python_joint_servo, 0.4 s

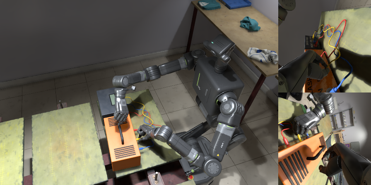R joints 81 -1 -42 51 74 -77 -79, 627 80 206, 50 17 -85, -31 95 1, 17, tips 15 24 124, 15 70 126, 6 43 74, -10 40 66, -21 39 59. L joints 39 38 -33 111 62 -67 -59, 506 133 56, 60 0 -80, 1 100 0, 0, tips 18 -40 124, 17 -56 125, 7 -45 63, -10 -42 56, -22 -42 51. Torso joints 302. Base. Camera 713 875 1286, -17 -66 -73, -97 25 1
right.servo_j([1.411, -0.022, -0.725, 0.893, 1.284, -1.345, -1.378])
right.gripper.move(0.017)
right.move_thumb(0.015, 0.024, 0.124)
right.move_index(0.015, 0.070, 0.126)
right.move_middle(0.006, 0.043, 0.074)
right.move_ring(-0.010, 0.040, 0.066)
right.move_little(-0.021, 0.039, 0.059)
left.servo_j([0.672, 0.659, -0.573, 1.933, 1.086, -1.166, -1.038])
left.gripper.move(0.000)
left.move_thumb(0.018, -0.040, 0.124)
left.move_index(0.017, -0.056, 0.125)
left.move_middle(0.007, -0.045, 0.063)
left.move_ring(-0.010, -0.042, 0.056)
left.move_little(-0.022, -0.042, 0.051)
torso.move(0.302)
base.move(0.000, 0.000, 0.000)

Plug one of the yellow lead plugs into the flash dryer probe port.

right.servo_j([1.414, -0.025, -0.724, 0.882, 1.285, -1.344, -1.385])
right.move_index(0.016, 0.070, 0.126)
right.move_middle(0.007, 0.043, 0.073)
left.servo_j([0.692, 0.647, -0.575, 1.886, 1.094, -1.158, -1.067])
left.move_thumb(0.017, -0.050, 0.120)
left.move_index(0.019, -0.045, 0.121)
left.move_middle(0.007, -0.045, 0.062)
left.move_ring(-0.011, -0.043, 0.055)
left.move_little(-0.021, -0.041, 0.051)
